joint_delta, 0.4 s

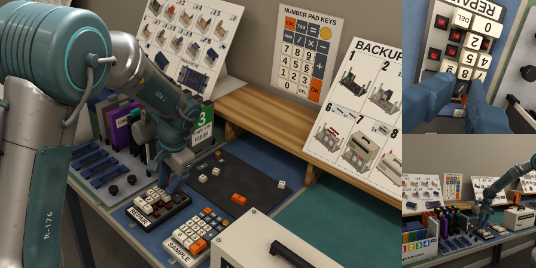R joints -27 22 113 20 42 6, 457 278 53, -2 25 -97, -9 96 25, 17. Torso joints 41. Base. Camera 72 -344 699, 52 64 -57, 78 -63 0

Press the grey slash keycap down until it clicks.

R468512481374517625500 B500500500
